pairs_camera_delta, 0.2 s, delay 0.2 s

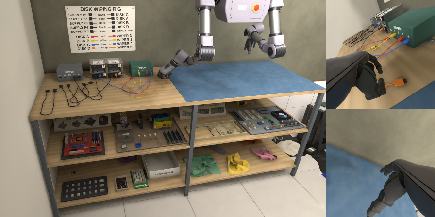R 680 -464 2066, -3 88 48, 9 -47 88, 96, tips 15 -12 123, 26 105 124, 5 106 125, -16 106 122, -40 102 103. L 7 -214 1893, -6 78 62, 98 -8 19, 5, tips 16 -32 108, 22 -61 109, 5 -44 74, -11 -40 66, -27 -38 59. Base. Camera 736, 3 -88 -47

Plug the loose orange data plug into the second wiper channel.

R: position x=-1 y=+0 z=+0 rotation rx=+0.0 ry=-0.1 rz=+0.1 | L: position x=+13 y=+1 z=+0 rotation rx=+0.0 ry=+1.1 rz=+0.2 grip=+1 thumb thumb_x=+0 thumb_y=+0 thumb_z=+0 index index_x=+0 index_y=+0 index_z=+0 middle middle_x=+0 middle_y=+0 middle_z=+0 ring ring_x=+0 ring_y=+0 ring_z=+0 little little_x=+0 little_y=+0 little_z=+0 | base forward=+0 left=+0 turn_left=+0.0
